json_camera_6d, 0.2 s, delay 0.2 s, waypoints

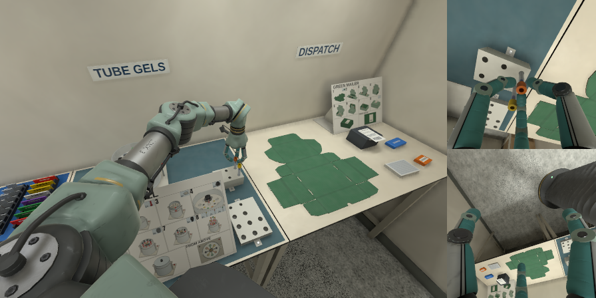R 540 217 58, 0 76 65, -84 -35 41, 142, tips 0 -82 147, 71 41 147, -71 41 147. L 55 42 838, 0 76 65, 30 -62 72, 23, tips 0 20 147, 17 -9 147, -16 -9 146. Base. Head 33 40. Camera 1549, 0 -76 -65
{"right": {"position": [0.540, 0.217, 0.058], "rotation": [-0.542, 0.544, -0.641, -0.841, -0.350, 0.413], "gripper": 0.142, "thumb": [0.000, -0.082, 0.147], "index": [0.071, 0.041, 0.147], "middle": [-0.071, 0.041, 0.147]}, "left": {"position": [0.055, 0.042, 0.838], "rotation": [-0.954, -0.194, 0.227, 0.298, -0.621, 0.725], "gripper": 0.023, "thumb": [0.000, 0.020, 0.147], "index": [0.017, -0.009, 0.147], "middle": [-0.016, -0.009, 0.146]}, "base": [0.000, 0.000, 0.000], "head": [0.572, 0.701]}

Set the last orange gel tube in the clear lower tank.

{"right": {"position": [0.541, 0.218, 0.058], "rotation": [-0.542, 0.544, -0.640, -0.840, -0.349, 0.414], "gripper": 0.142, "thumb": [0.000, -0.082, 0.147], "index": [0.071, 0.041, 0.147], "middle": [-0.071, 0.041, 0.147]}, "left": {"position": [0.056, 0.045, 0.840], "rotation": [-0.950, -0.199, 0.239, 0.311, -0.622, 0.719], "gripper": 0.018, "thumb": [0.000, 0.016, 0.147], "index": [0.013, -0.007, 0.147], "middle": [-0.013, -0.007, 0.146]}, "base": [0.001, 0.000, 0.000], "head": [0.571, 0.700]}
